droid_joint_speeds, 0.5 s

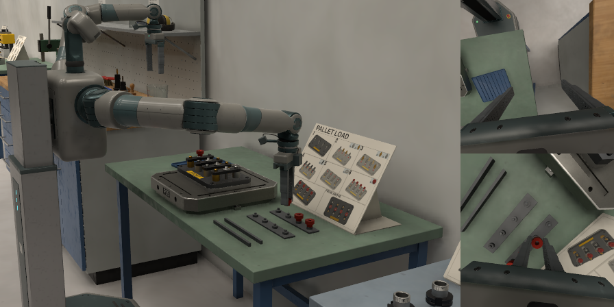R joints 102 71 -112 86 -85 79 -110, 574 -583 65, 0 0 -100, 82 57 0, 29. L joints -22 132 29 89 128 -91 18, 540 467 394, 0 0 -100, 0 100 0, 128. Torso joints 624. Base. Camera -513 -2217 703, 46 86 -24, 88 -47 0

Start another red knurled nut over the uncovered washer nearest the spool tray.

[0.20, -0.01, 0.09, 0.46, 0.04, 0.22, -0.23, 1.00, 0.00, 0.00, 0.00, 0.00, 0.00, 0.00, 0.00, 0.00, 0.000, 0.000, 0.000, 0.000]
